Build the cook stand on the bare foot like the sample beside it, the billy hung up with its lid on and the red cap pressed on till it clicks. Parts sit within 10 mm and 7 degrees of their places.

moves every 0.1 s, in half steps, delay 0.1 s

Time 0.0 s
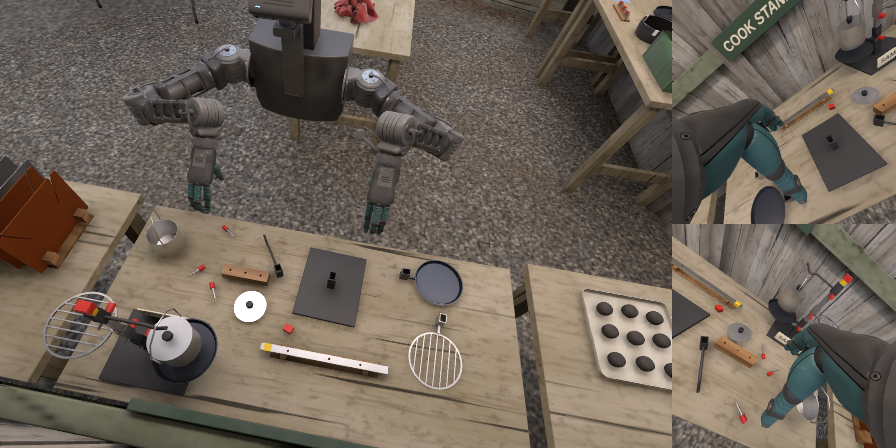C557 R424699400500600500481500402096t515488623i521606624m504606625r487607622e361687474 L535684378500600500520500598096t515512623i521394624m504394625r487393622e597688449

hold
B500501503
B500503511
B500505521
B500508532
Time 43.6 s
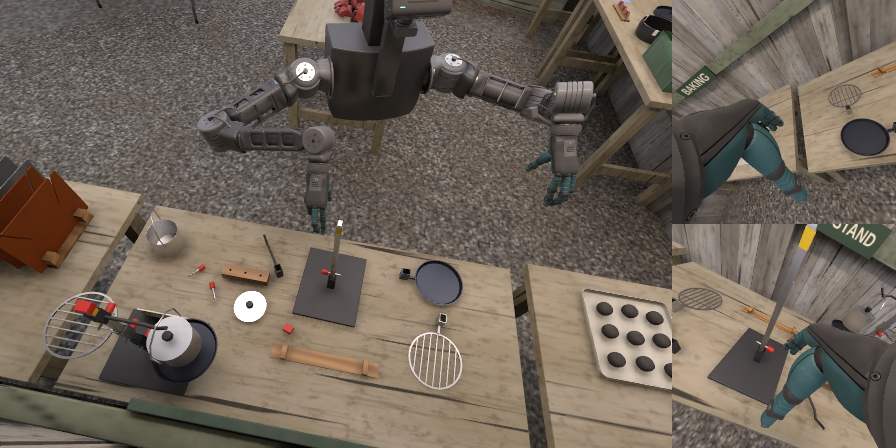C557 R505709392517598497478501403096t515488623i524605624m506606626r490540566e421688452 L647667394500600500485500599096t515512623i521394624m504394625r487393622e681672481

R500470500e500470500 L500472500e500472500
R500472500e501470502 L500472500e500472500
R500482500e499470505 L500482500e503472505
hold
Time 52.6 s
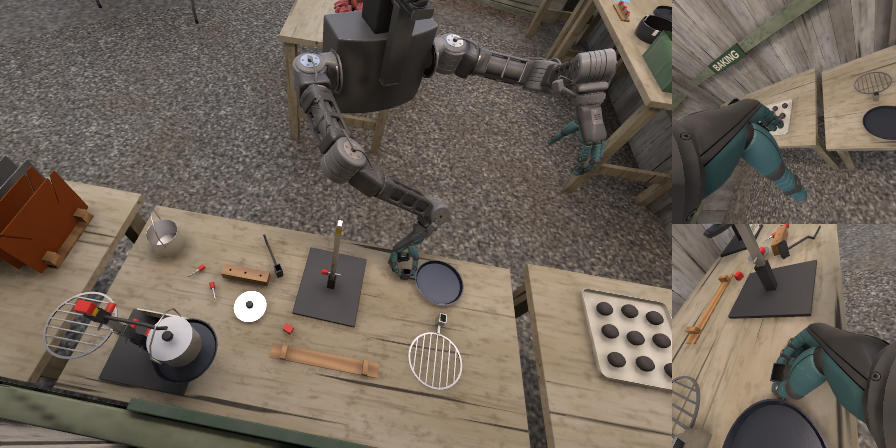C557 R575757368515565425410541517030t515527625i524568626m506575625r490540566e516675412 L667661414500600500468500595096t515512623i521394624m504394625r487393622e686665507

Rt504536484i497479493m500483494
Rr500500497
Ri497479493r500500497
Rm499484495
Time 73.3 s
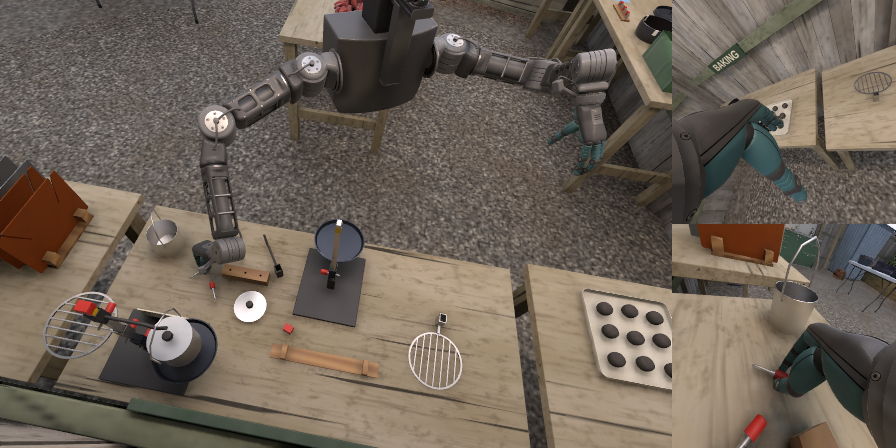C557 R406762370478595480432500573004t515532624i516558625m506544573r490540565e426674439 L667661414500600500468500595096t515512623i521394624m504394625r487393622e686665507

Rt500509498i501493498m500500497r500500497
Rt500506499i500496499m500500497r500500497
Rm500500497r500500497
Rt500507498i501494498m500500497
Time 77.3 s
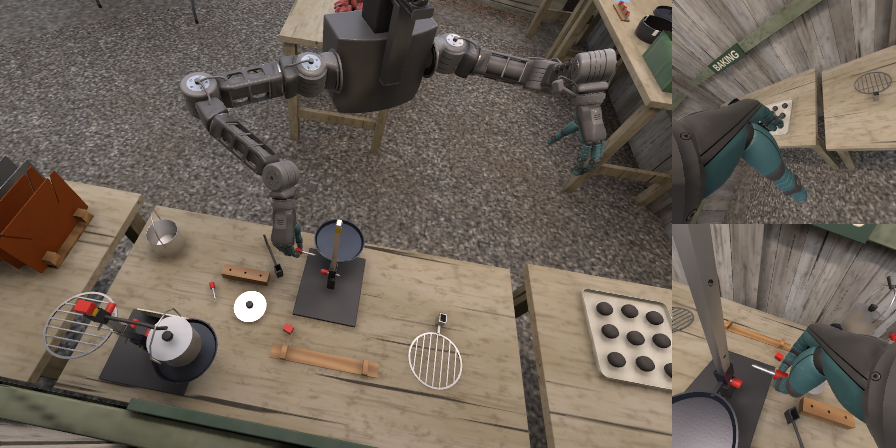C557 R490715363530595493478499402005t515532625i516558625m506544567r490541559e416663454 L667661414500600500468500595096t515512623i521394624m504394625r487393622e686665507

R540512492500498500500
R517508497
hold
hold
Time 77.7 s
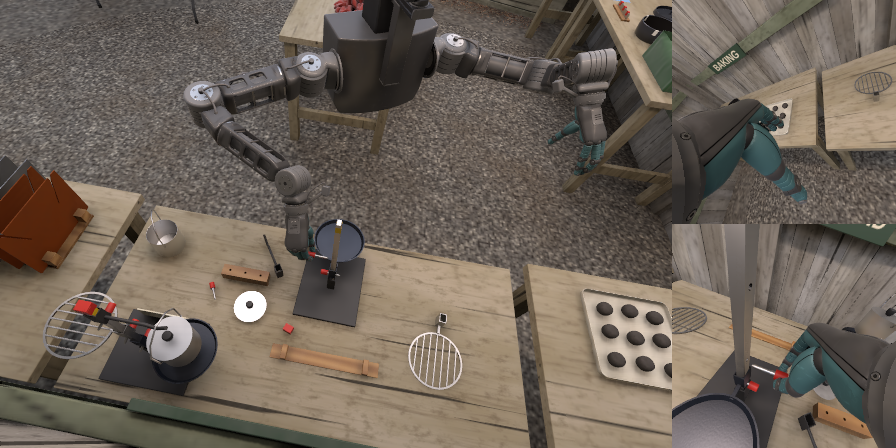C557 R495717362530595493479499402005t515532625i516558625m506544567r490541559e418665450 L667661414500600500468500595096t515512623i521394624m504394625r487393622e686665507

R500500500
R502500499499500498500
R506502494500500496500t502507498i501495499
R507502491499502494500
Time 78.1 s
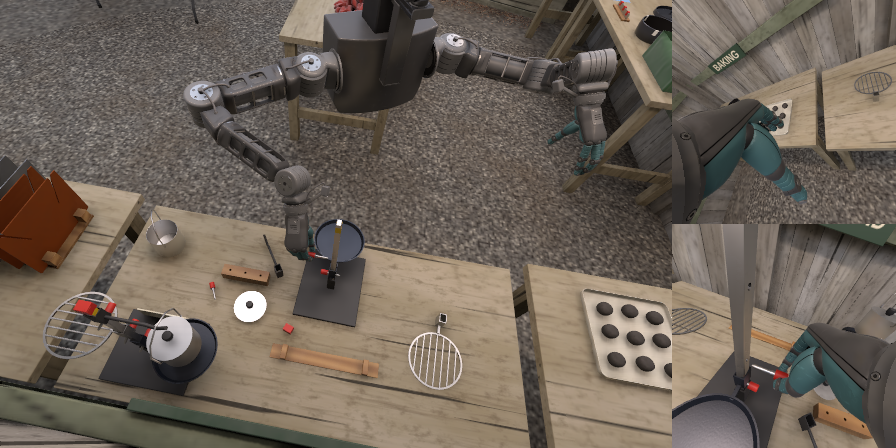C557 R495717361531595493479500402005t515532625i516558626m506544567r490541559e418665450 L667661414500600500468500595096t515512623i521394624m504394625r487393622e686665507

R503500493500502496500
hold
hold
Rt500505499
R503498501500498500500
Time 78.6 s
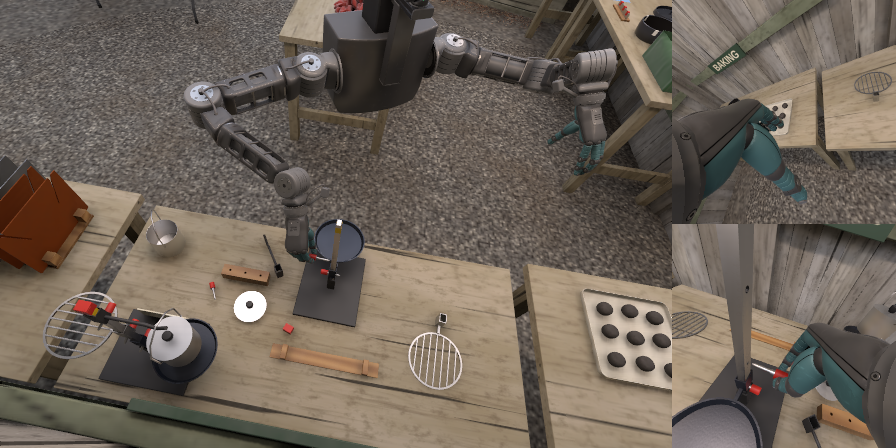C557 R496717360533594492478500402004t516533624i516559626m506544567r490541559e418665450 L667661414500600500468500595096t515512623i521394624m504394625r487393622e686665507

R507496500499494503500
R509496499500494504500
R509496499
R509498499500498500500
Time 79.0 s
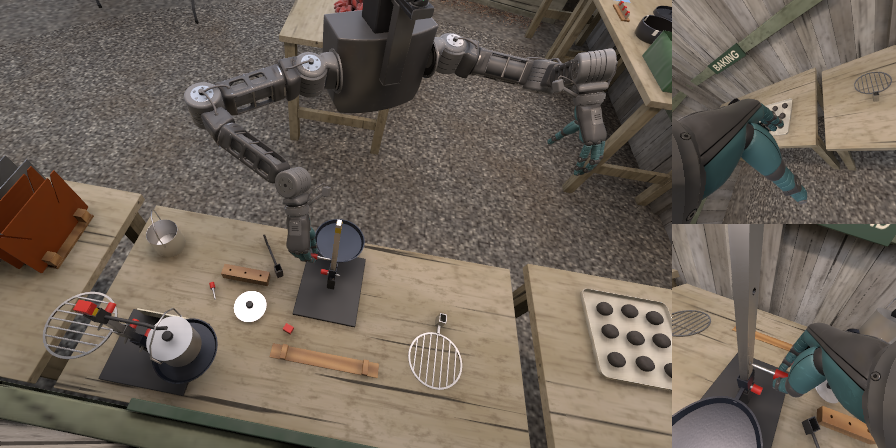C557 R497717360531595494481500402004t516532625i516559626m506544567r490541559e419665449 L667661414500600500468500595096t515512623i521394624m504394625r487393622e686665507

R506500499500498500500
R504500500
R506500499
R509500499
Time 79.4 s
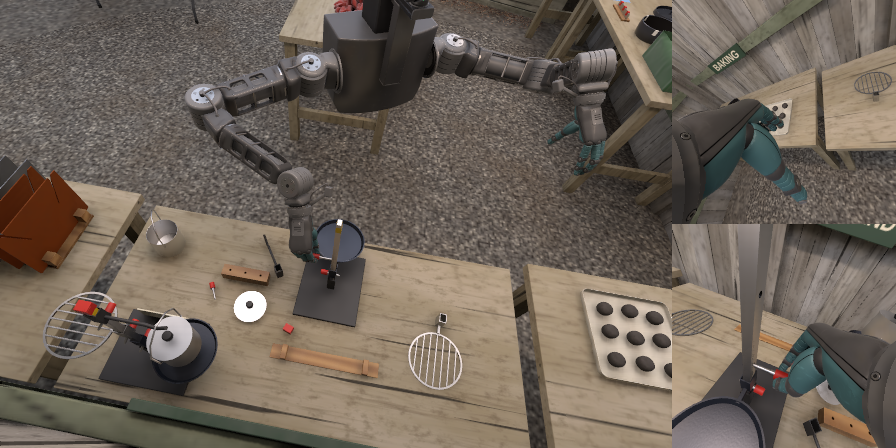C557 R498716360531595494482500402004t516532625i516559626m506544567r490541559e420666448 L667661414500600500468500595096t515512623i521394624m504394625r487393622e686665507

R511500498e504496491
R511500498e504494488
R510500497
R511500498
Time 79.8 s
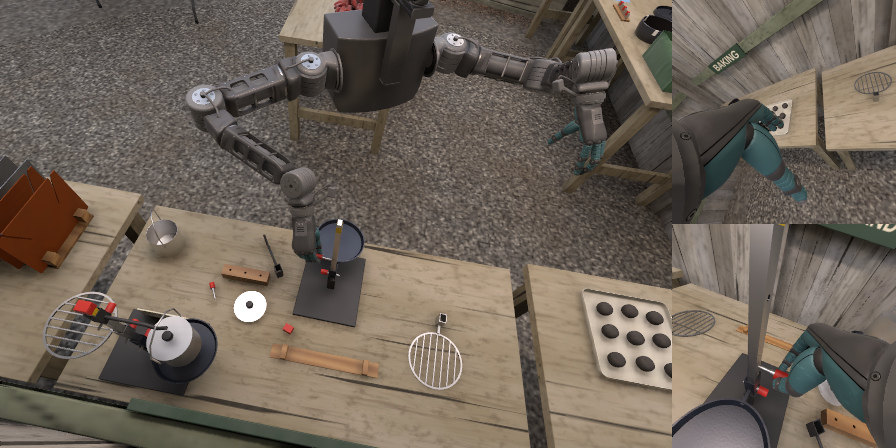C557 R501716360531595494482500402004t516532625i516559626m506544567r490541559e421665446 L667661414500600500468500595096t515512623i521394624m504394625r487393622e686665507

R512498497
R512500497
R511500498
R511500498
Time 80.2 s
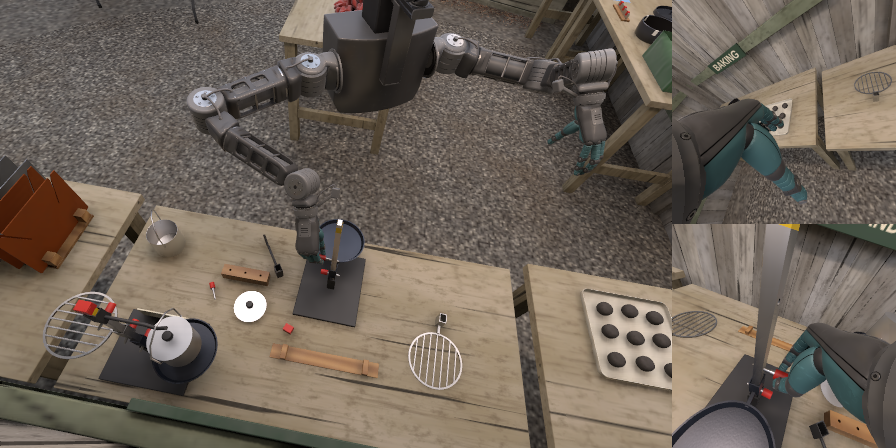C557 R503716359531595494482500402004t516532625i516559626m506544567r490541559e422665444 L667661414500600500468500595096t515512623i521394624m504394625r487393622e686665507

R511500498
R511500498
R508500498
R504500500
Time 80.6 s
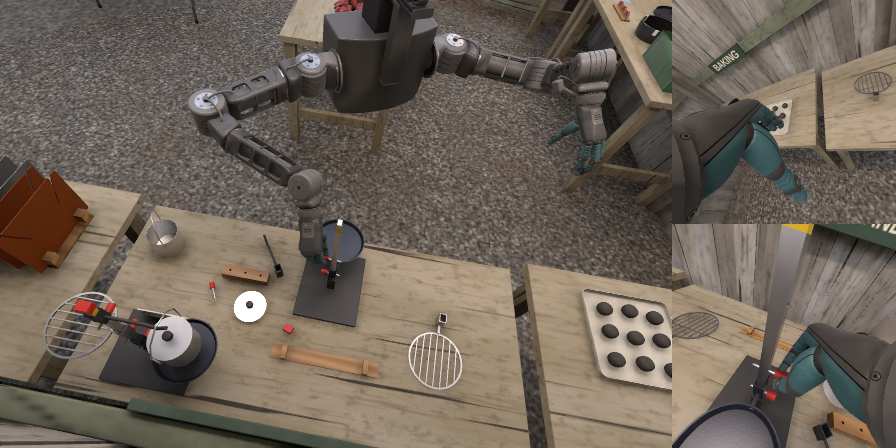C557 R505716359531595494482500402004t516532625i516559626m506544567r490541559e423666442 L667661414500600500468500595096t515512623i521394624m504394625r487393622e686665507

R503500501
hold
hold
Rt500504499
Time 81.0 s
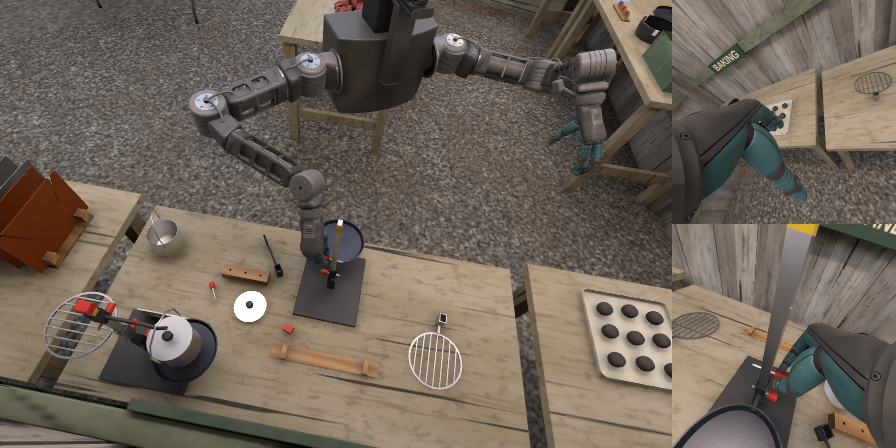C557 R506716359531595494482500402005t516532625i516559626m506544567r490541559e423666442 L667661414500600500468500595096t515512623i521394624m504394625r487393622e686665507

Rt500502499i500498499
Rt500499500i500501500
Rt500497500i500503500
Rt500495500i499505500
Rt500490500i499512500m500500502r500499503
Rt499494500i499509500m500500505r500499505
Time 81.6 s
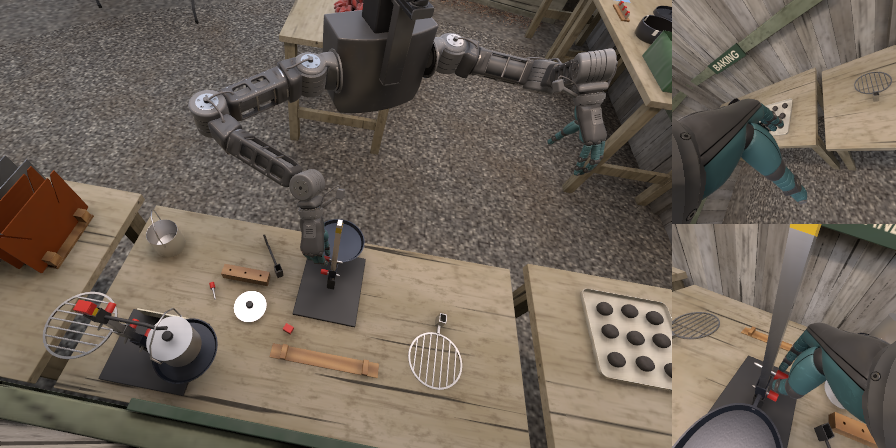C557 R506716359531595494482500402011t516528625i516563626m506544567r490541559e423666442 L667661414500600500468500595096t515512623i521394624m504394625r487393622e686665507

Rm500500505r500499505
Rm500500505r500500504
Rm500500502
Ri500499500m500500502
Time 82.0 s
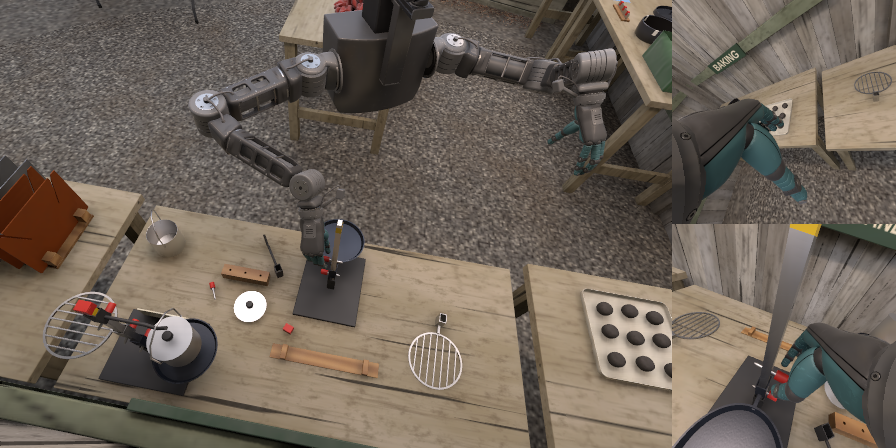C557 R506716359531595494482500402020t515523625i515571626m507544573r490540565e423666442 L667661414500600500468500595096t515512623i521394624m504394625r487393622e686665507

hold
hold
R483494503
R465490507
R454486509
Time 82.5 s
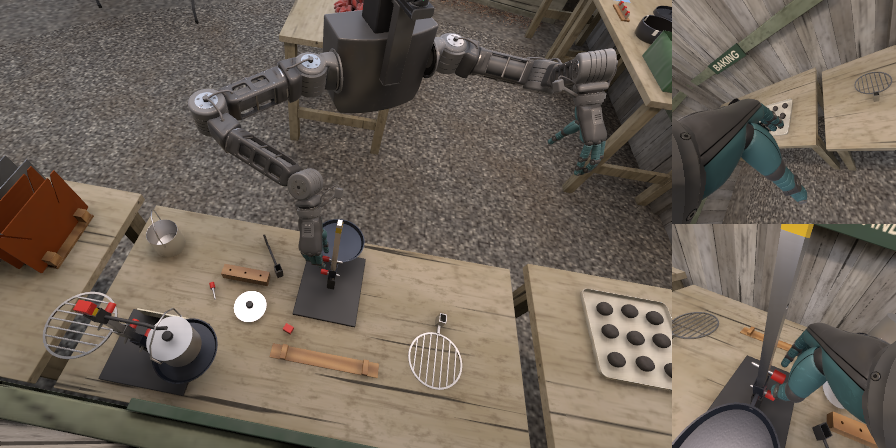C557 R502715360531595494482500402019t515523625i515571626m507544574r490540566e421665445 L667661414500600500468500595096t515512623i521394624m504394625r487393622e686665507

R455488511
R463488508
R473492505
R485494502
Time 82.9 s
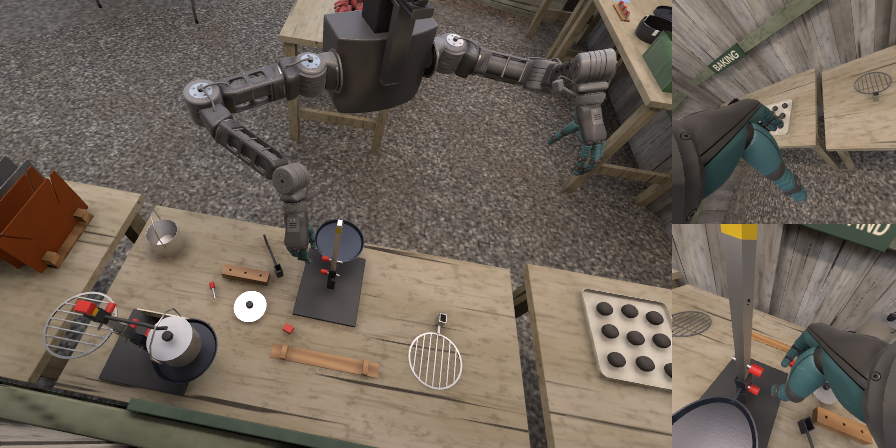C557 R494713361531595494482500402019t515523625i515571626m507544574r490540566e417664452 L667661414500600500468500595096t515512623i521394624m504394625r487393622e686665507

R496498500
hold
hold
hold
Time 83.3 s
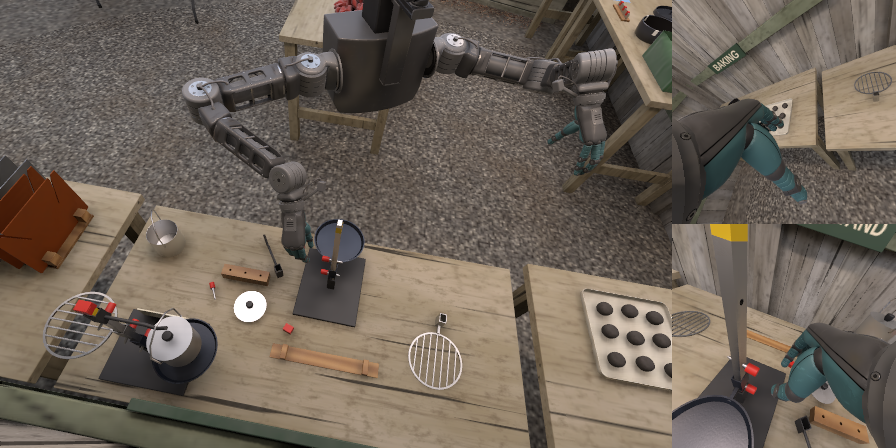C557 R494713361531595494482500402019t515523625i515571626m507544574r490540566e417663452 L667661414500600500468500595096t515512623i521394624m504394625r487393622e686665507

Lr500502500
Li501500500m501500500r500520501
Li502500500r501551487
Li502500500m502500500r502561457
Lr502539448
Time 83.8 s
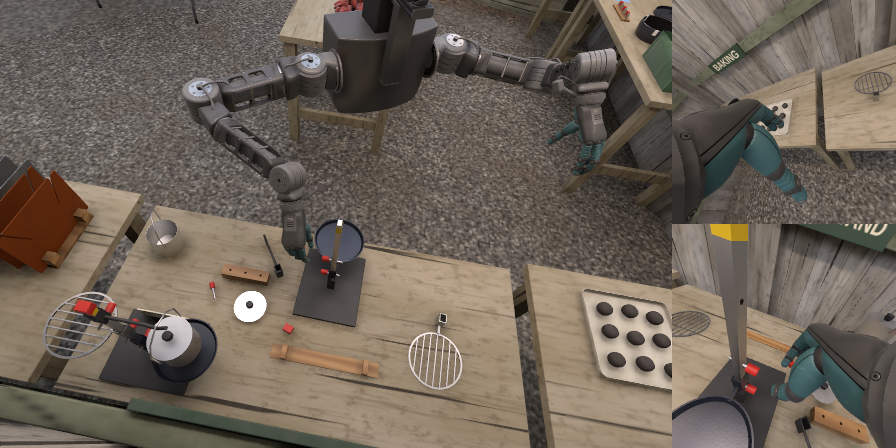C557 R494713361531595494482500402019t515523625i515571626m507544574r490540566e417663452 L667661414500600500468500595096t515512623i523395624m505394625r489448604e686665507

Lr502513465
Lr501501485
hold
B500500499
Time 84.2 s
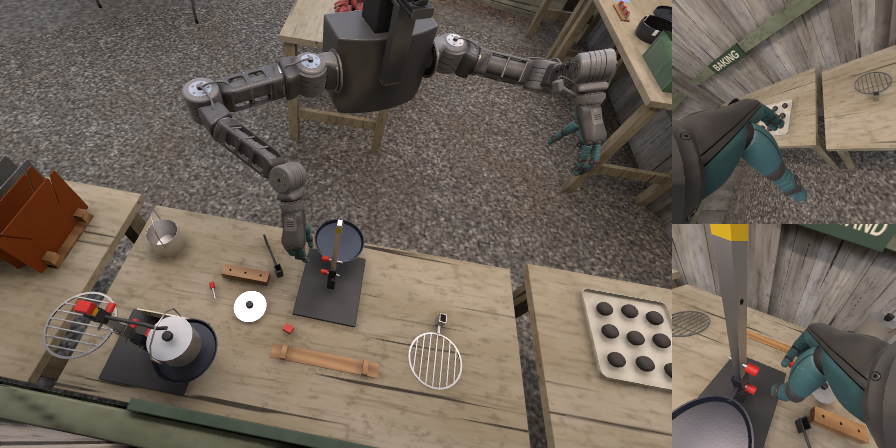C557 R494713361531595494482500402019t515523625i515571626m507544574r490540566e417663452 L667661414500600500468500595096t515512623i523394624m506394625r490460567e686665507

B500500492
B500500480
B500500465
B500500452
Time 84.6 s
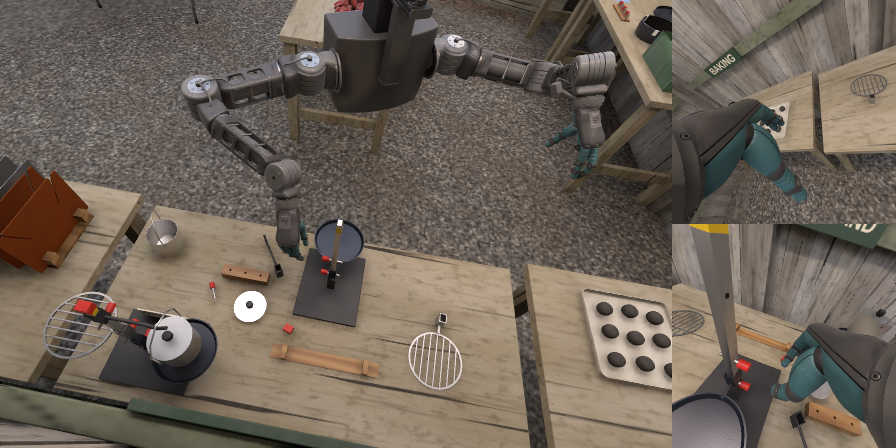C557 R485713365531595492476500403019t515523625i515571626m507544574r490540566e414663459 L661661407500600500473500596096t515512623i523394624m506394625r490460567e685665499

B500500441
B500500433
B500500429
B500500427
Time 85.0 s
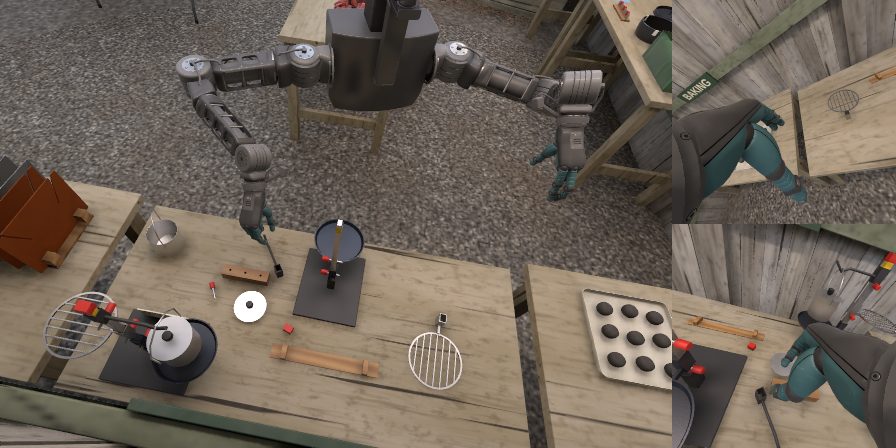C557 R456713379529595486458499409019t515523625i515571626m507544574r490540566e405663486 L637661387500600500492500600096t515512623i523394624m506394625r490460567e678665472

B500499428
B500499433
B500500441
B500500451
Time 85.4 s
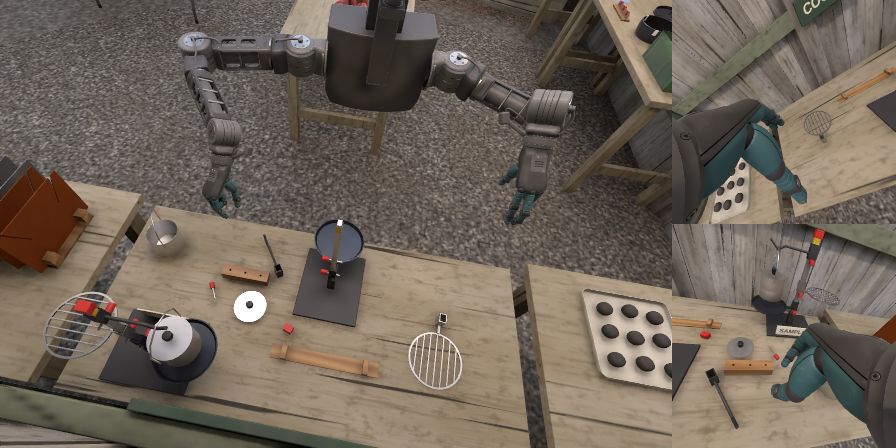C557 R429713400525595481441499420019t515523625i515571626m507544574r490540566e401663515 L608661371500600500513500599096t515512623i523394624m506394625r490460567e666665446

B500500463
B500500477
hold
hold
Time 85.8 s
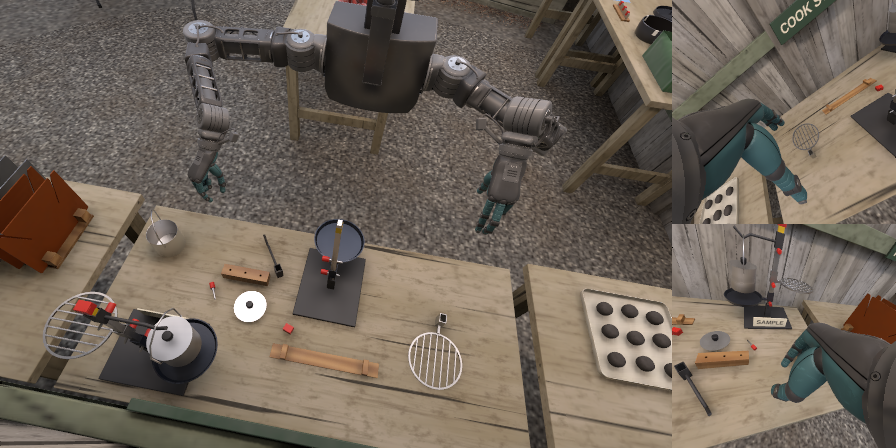C557 R420713410524595479434500424019t515523625i515571626m507544574r490540566e401663527 L597661367500600500520500598096t515512623i523394624m506394625r490460567e660665437

L502504496t500499500i500501500m500501500 B500500500
L504522488499502505500t500488501i500515501m500512500
L506546475499502510500
L512568465498502515500t500486501i501512500m500512500
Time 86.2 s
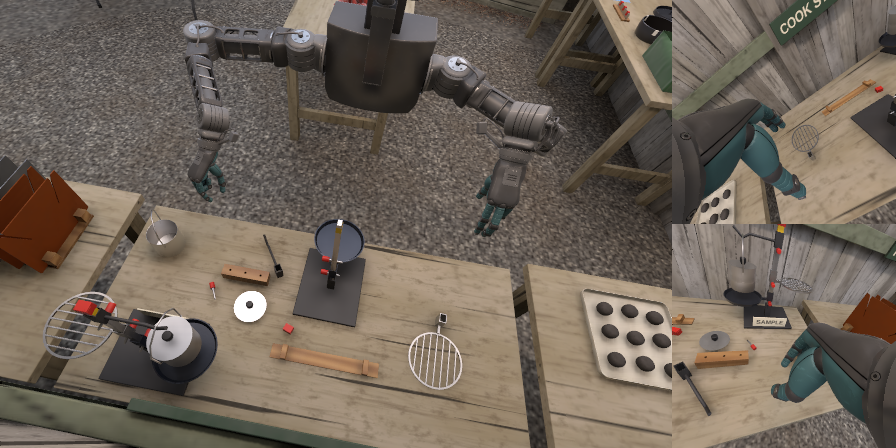C557 R421713410524595479434500424019t515523625i515571626m507544574r490540566e401663526 L598666364497600500521501598082t515502624i523407625m506404625r490460567e662667439

L517580455497504518500t500488500i501511500m500512500
L518586452496504521500t500487500i500512500m500512500
L517590450497504523500t500489500i500505500m500512500
L515590451496504521500t500496500i500505500m500505500
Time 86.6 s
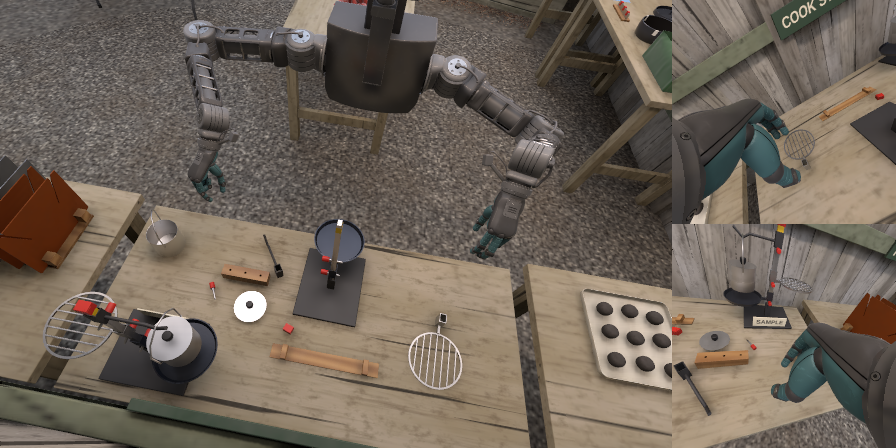C557 R421713410524595479434500424019t515523625i515571626m507544574r490540566e401663526 L600684353482598498524506597054t515487624i524420625m506418625r490460567e666675445

L517590450496504521500t500497500m500504500
L517590450496504521500i500502500r500499499
L516590449496504521500t501486498i499506499m500508498r500500498e494528501
L516588449496502521500t500496500i500503500m500503500r500500499e486532497
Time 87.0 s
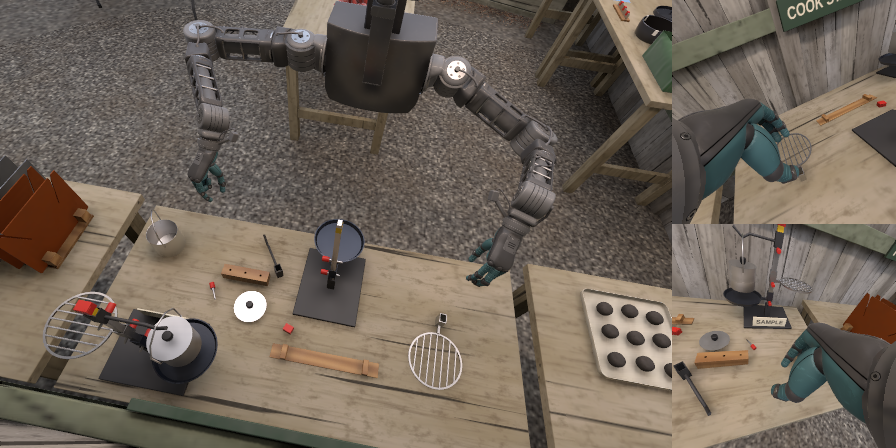C557 R421713410524595479434500424019t515523625i515571626m507544574r490540566e401664526 L603703342466594497526512596043t515482624i524424625m506424625r490460566e666681446

L517590450496502521500t500502500i500499500m500499500e478540490
L514592454497504518500r500500501
L511592456497504518500
L508590463498502515500
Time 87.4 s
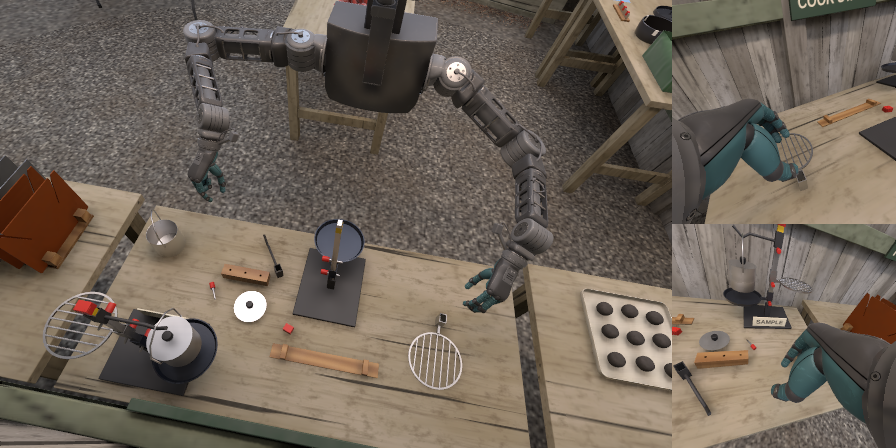C557 R421713410524595479434500424019t515523625i515571626m507544574r490540566e401663526 L606722332452588496526518595045t515483624i524423625m506423625r490460566e659691443

L504590472497502511500
L497582483
L493574492499500503500
L493558497
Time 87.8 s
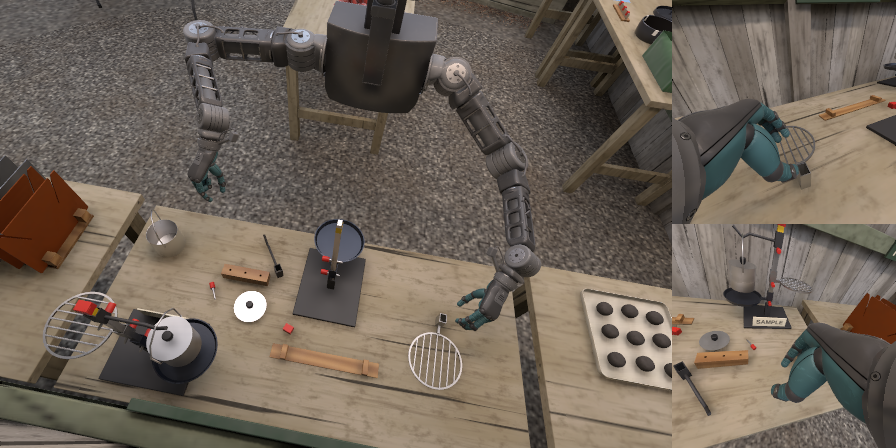C557 R421713410524595479434500424019t515523625i515571626m507544574r490540566e401663526 L605740327447585496526521594046t515483624i524423625m506423625r490460566e650699441

L495544499
L495520499
L499506498
L500500500
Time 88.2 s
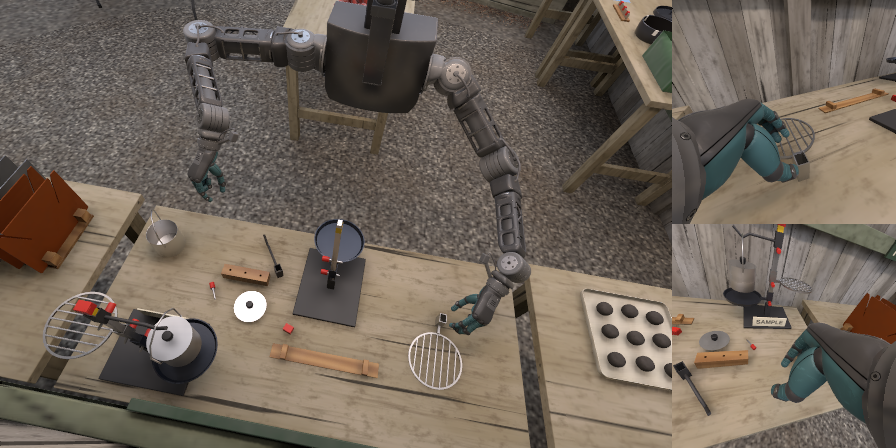C557 R421713410524595479434500424019t515523625i515571626m507544574r490540566e401663526 L605746327447585496526521594046t515483624i524423625m506423625r490460566e648702440

hold
L498502501
L491516505
L484530508
L480536510498502501500
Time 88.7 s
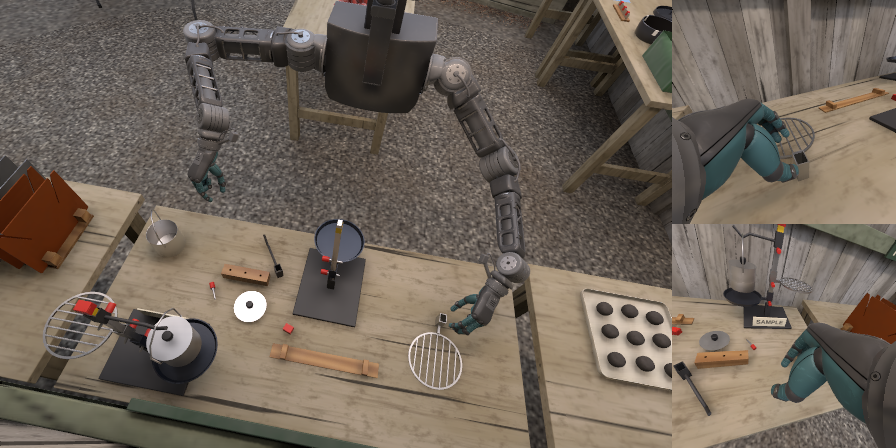C557 R421713409524595479434500424019t515523625i515571626m507544574r490540566e401663526 L603748328447585496526521594046t515483624i524423625m506423625r490460566e647703441

L483534506
L486532504
L488528503
L492516502
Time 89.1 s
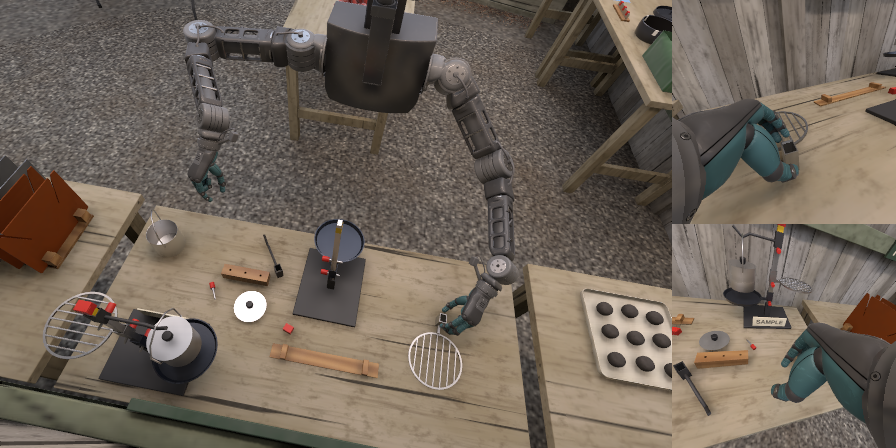C557 R421713410524595479434500424019t515523625i515571626m507544574r490540566e401663526 L600756329447584495526522594046t515483624i524423625m506423625r490460566e644707441

hold
hold
hold
Lt500494500i500505500m500504500
hold
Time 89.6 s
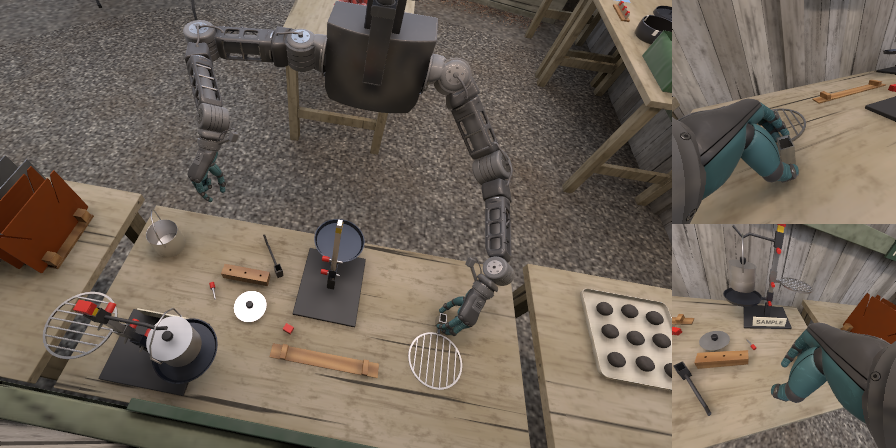C557 R421713410524595479434500424019t515523625i515571626m507544574r490540566e401663526 L599757329447584495526522594045t515483624i524423625m506423625r490460566e644707441

Li500505500m500504500
Lt500496500i500504500m500504500
Li500504500m500504500
Lt500497500i500504500m500504500
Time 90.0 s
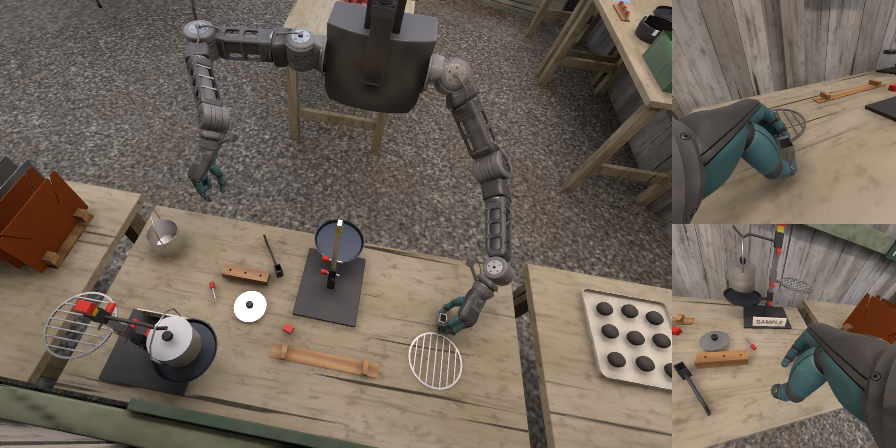C557 R421713410524595479434500424019t515523625i515571626m507544574r490540566e401663526 L599757329447584495526522594033t515477624i524429625m506429625r490460566e644707441

Lt500496500i500499500m500504500
Li500499500m500504500
Lt500496500m500501500
Lt499496500m500499500
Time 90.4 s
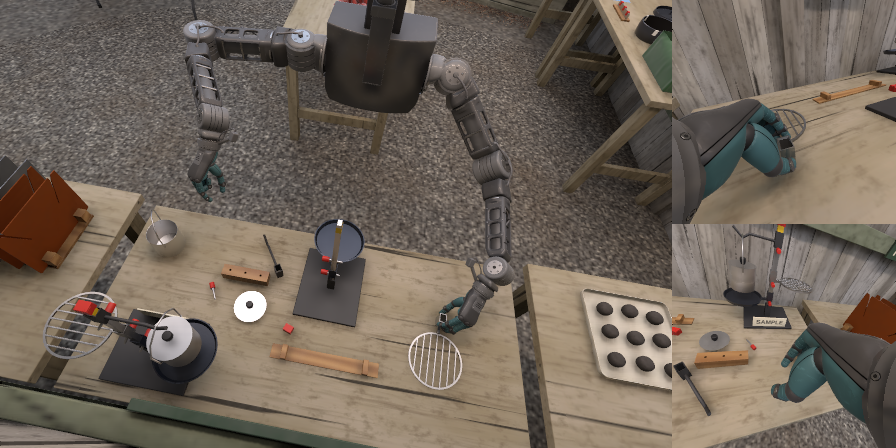C557 R421713409524595479434500424019t515523625i515571626m507544574r490540566e401663526 L599757329447584495526522594027t516473624i524429625m506432625r490460566e644707441

Lt499500500i500501500m500501500
Lt501489497i499507499m500507498r500500499
Lt502477492i499513497m500514495r500500497
Lt503469487i498517495m499517493
Li498515495r500500497
Lt503469487i498516495m499517493r500500497
